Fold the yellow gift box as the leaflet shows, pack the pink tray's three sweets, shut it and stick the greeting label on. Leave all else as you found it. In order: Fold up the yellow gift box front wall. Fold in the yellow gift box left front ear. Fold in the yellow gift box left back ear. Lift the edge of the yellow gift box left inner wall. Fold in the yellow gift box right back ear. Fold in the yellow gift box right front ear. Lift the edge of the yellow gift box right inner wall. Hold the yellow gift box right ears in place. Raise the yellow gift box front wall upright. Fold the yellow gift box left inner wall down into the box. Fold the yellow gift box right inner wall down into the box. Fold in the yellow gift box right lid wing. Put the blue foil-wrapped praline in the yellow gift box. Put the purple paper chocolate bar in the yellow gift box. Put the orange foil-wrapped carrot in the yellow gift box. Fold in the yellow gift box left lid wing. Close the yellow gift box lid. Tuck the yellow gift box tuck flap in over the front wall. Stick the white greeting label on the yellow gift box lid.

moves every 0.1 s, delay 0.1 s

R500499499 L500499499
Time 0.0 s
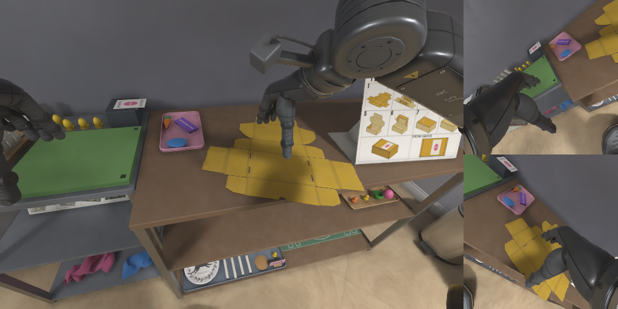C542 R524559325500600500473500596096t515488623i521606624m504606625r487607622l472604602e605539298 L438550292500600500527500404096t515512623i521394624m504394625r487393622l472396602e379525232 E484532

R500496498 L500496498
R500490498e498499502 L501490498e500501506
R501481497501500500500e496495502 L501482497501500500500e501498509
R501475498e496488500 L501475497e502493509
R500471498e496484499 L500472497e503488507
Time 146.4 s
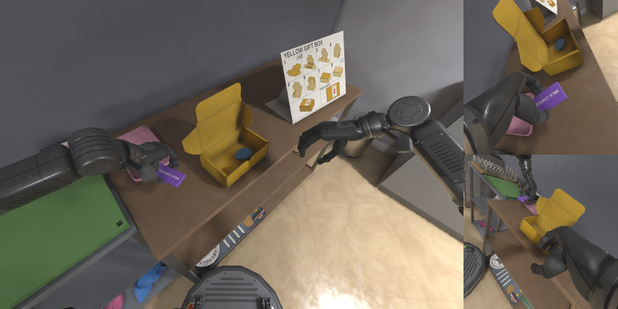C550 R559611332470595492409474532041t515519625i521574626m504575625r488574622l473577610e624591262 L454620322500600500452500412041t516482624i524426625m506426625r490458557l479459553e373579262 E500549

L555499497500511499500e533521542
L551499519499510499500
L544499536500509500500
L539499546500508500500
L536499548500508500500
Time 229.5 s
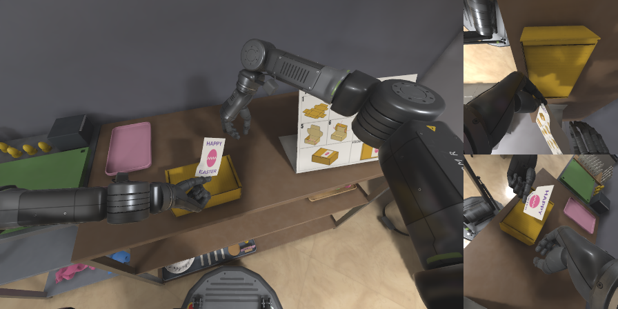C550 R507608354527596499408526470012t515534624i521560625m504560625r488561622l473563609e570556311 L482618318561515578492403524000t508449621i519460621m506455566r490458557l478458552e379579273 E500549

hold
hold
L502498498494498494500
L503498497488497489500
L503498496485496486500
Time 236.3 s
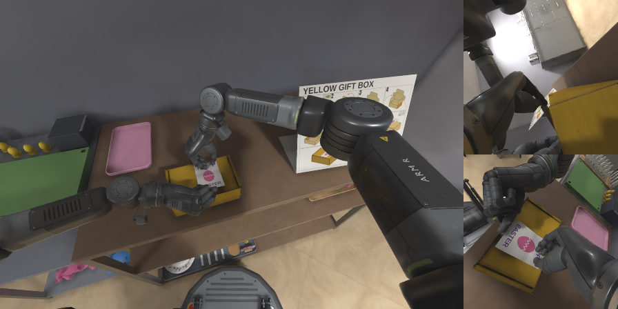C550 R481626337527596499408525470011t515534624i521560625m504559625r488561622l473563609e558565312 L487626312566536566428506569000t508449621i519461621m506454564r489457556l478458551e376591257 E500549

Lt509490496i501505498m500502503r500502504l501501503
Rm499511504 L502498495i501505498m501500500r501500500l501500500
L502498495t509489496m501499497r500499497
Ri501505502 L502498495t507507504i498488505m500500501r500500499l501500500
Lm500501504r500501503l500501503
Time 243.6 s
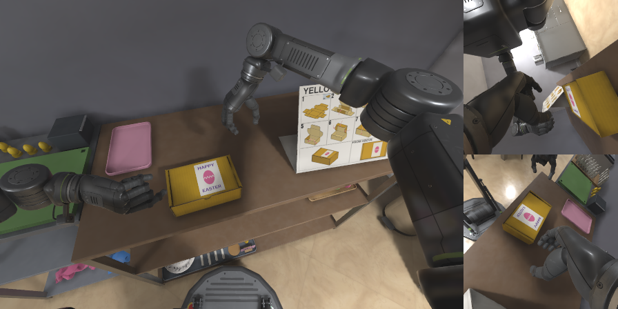C550 R510600354528596499408526470051t515514624i521579625m504579625r488580621l473582610e572552311 L453606305566537565428507569032t515485624i515421626m506456574r490460566l478461559e364565231 E500549

done
